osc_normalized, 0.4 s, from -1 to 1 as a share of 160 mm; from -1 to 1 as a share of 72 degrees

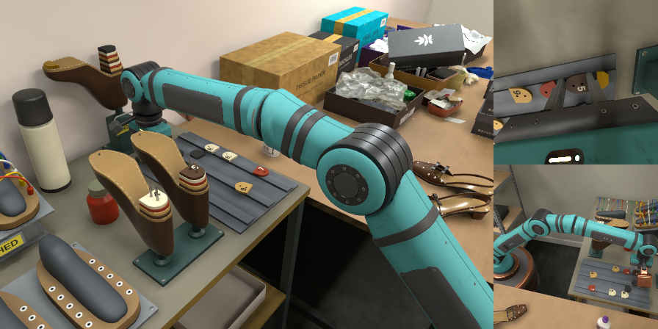R 1003 -325 31, 0 0 -100, 95 -30 0, 39. Base. Camera 489 389 622, 27 -77 -57, -93 -35 3

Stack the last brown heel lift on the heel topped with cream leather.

[-0.033, 0.047, 0.490, 0.000, 0.000, 0.000, 0.43, 0.000, 0.000, 0.000]
